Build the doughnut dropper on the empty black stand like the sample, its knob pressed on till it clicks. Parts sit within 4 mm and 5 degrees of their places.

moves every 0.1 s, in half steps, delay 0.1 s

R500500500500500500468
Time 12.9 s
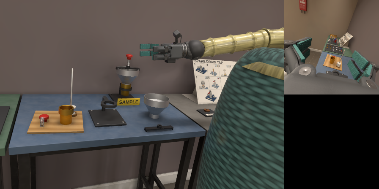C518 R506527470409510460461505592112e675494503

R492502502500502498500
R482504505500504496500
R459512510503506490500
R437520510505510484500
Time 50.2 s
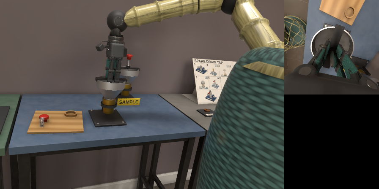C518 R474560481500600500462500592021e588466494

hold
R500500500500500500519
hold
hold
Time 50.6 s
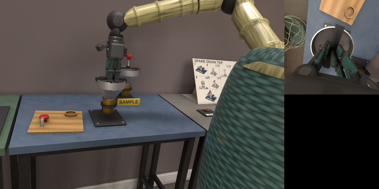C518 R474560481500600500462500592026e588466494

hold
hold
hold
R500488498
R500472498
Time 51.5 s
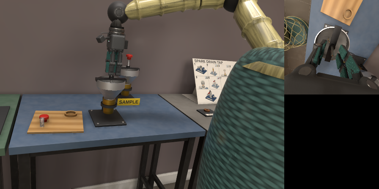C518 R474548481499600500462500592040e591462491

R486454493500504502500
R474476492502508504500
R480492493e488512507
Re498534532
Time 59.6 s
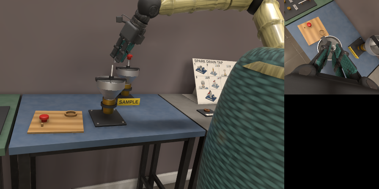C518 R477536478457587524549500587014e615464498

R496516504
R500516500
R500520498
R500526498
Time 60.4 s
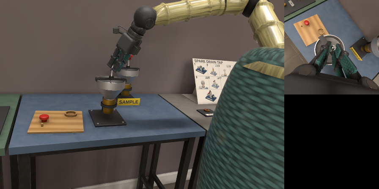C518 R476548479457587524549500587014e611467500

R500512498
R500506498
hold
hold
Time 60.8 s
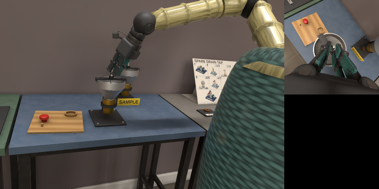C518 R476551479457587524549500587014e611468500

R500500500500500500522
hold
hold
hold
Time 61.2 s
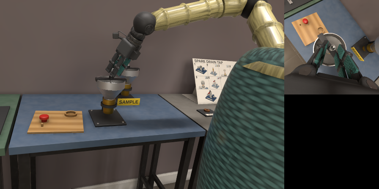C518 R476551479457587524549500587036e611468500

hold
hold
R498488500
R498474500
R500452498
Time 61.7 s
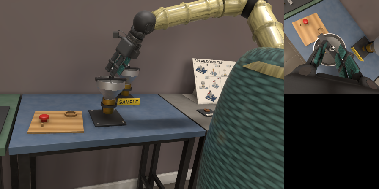C518 R476548479457587524549500587036e612467500

R500436498
R490434497
R478446493
R457472485
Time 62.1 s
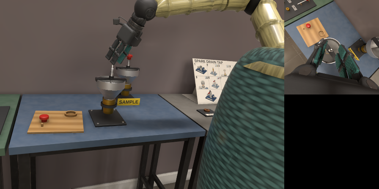C518 R474535479457587524549500587036e612463497

R437498478500498500524
R421522473
R416540471502498500500
R418550471e407518488
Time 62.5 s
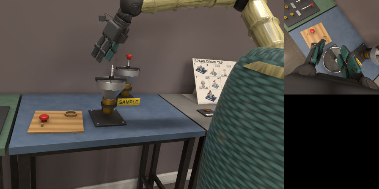C518 R458539473457587524548500588060e595463493

R420558469500498502500e408526490
R423562473500496502500
R425566473
R427570474500496502500
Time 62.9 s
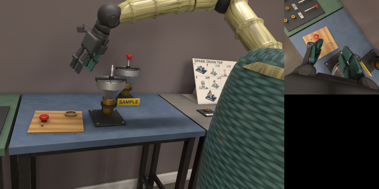C518 R440552467457587523546500589060e575468490

R429574474
R435576478502498502500
R437578478502498502500
R437578476500498502500
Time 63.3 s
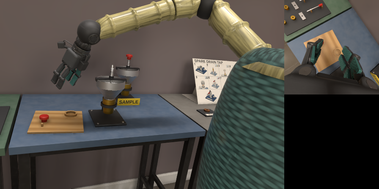C518 R425569461456587522545500589060e557477486

R437578478500498502500
R443572480
R453562483500498502500
R469542488
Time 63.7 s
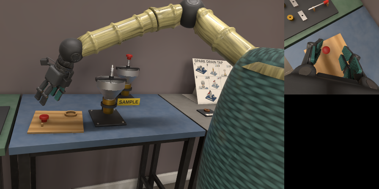C518 R413585456455587521544500590060e542488482

R482524495
R492510498
hold
hold
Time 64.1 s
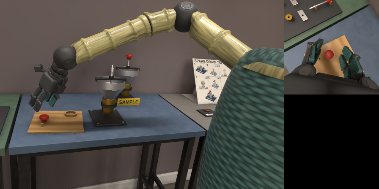C518 R410588455455587521543500590060e540490481

hold
R500510500
R500524500
R502540500
R502550500
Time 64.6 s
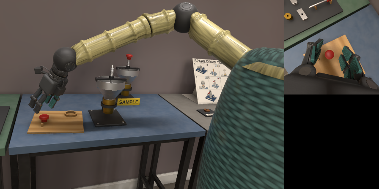C518 R410592456455587521543500590060e538492481

R500544500
R500530500502500500460
R502514500500500500460
R502506500500500500460
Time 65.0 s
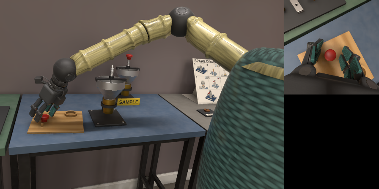C518 R410600456455587522543500590048e536496481

R500502502500500500463
hold
hold
R500490500
R502476500
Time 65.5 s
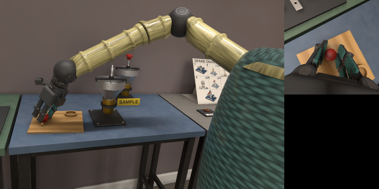C518 R410600456455587521543500590034e537495481

R512454503
R524436507
R535420510
R545412513500502498500
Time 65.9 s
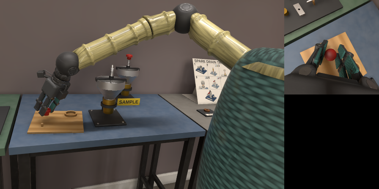C518 R414589457455586522543500590034e544487483

R551410515
R551412515500502500500
R553412517500504500500
R557414518
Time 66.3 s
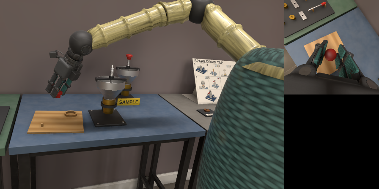C518 R425569460455586522544500590034e559476487

R559416518
R563420520498502498500
R571428520498504498500
R577434523500504500500
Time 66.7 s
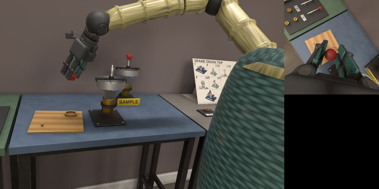C518 R439551465455586523546500589034e576467490

R583442525
R589450525500502498500
R592460528
R592470528500502498500
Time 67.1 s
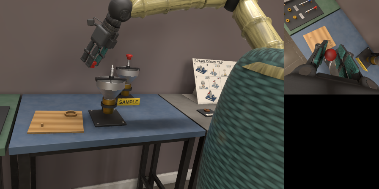C518 R458539470455586524548500588034e598463494

R586480527
R575488523498502498500
R553494515
R529496510500502498500
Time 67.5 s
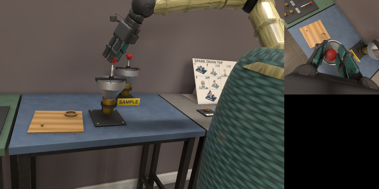C518 R476535476456586524549501587034e615463497

R512498505
hold
hold
hold
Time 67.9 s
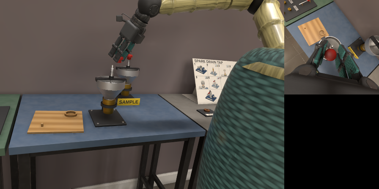C518 R478534477456587525549500587034e617463497

R492502505
R481502511
R473506518
R469510522
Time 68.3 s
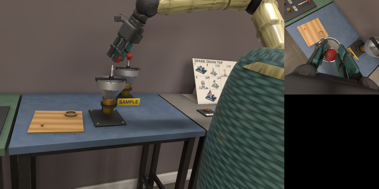C518 R475535480457587524549500587034e613464497

R479516515
R490518505
R498516500
R500514498
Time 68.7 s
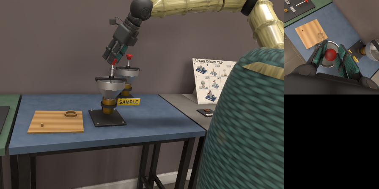C518 R472539482457587525549500587034e610465498

R500512500
R500510500
R500508500
R500508500
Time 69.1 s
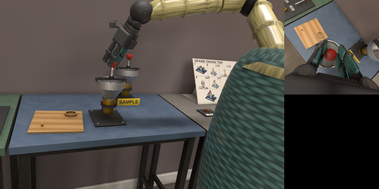C518 R472541482456587525549500587034e610466499

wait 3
R498508500
R498512500
R500516500
R500520500
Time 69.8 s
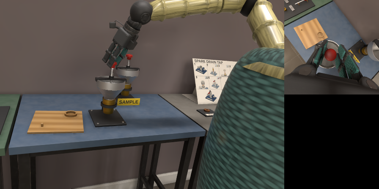C518 R472542482456586525549500587034e610466499

R498522500
R498524500
hold
hold
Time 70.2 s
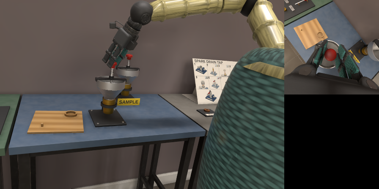C518 R472542481456586525549500587034e610466499

R498518502
R498510502
R498504500
R498496500
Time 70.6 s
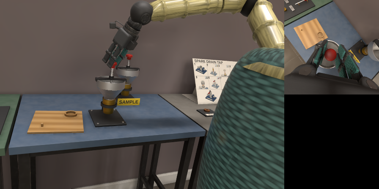C518 R472542482456586525549500587034e610466499

R500492500
R500488500
hold
hold
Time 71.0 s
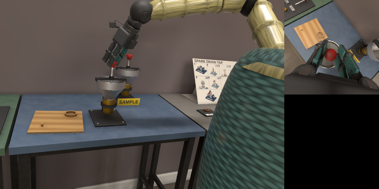C518 R472540482456587524549500587034e610466498

R500504498
R500508498
R500508500
R500506500
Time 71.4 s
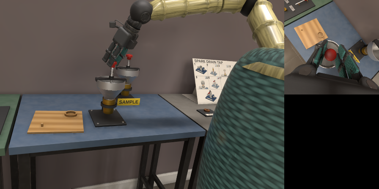C518 R472541482456587525549500587034e610466498

hold
hold
hold
R498502500500500500524
hold
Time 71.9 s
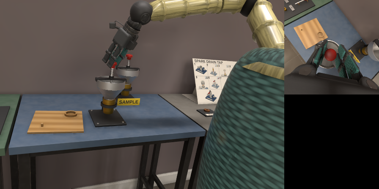C518 R472542482456587525549500587034e610466499

hold
R500500498
hold
hold
